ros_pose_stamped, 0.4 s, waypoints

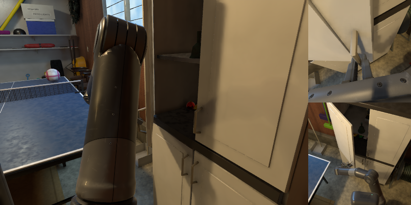R 378 466 1020, 75 -27 -60, -34 -94 0, 12. Camera 34 -214 1362, 50 80 -32, 85 -53 -2
pose: {position: {x: 0.3784, y: 0.4658, z: 1.0197}, orientation: {x: 0.881, y: -0.153, z: 0.440, w: 0.077}}
gripper: {position: 0.0120}

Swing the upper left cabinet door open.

pose: {position: {x: 0.3091, y: 0.5407, z: 1.0201}, orientation: {x: 0.879, y: -0.153, z: 0.445, w: 0.075}}
gripper: {position: 0.0000}
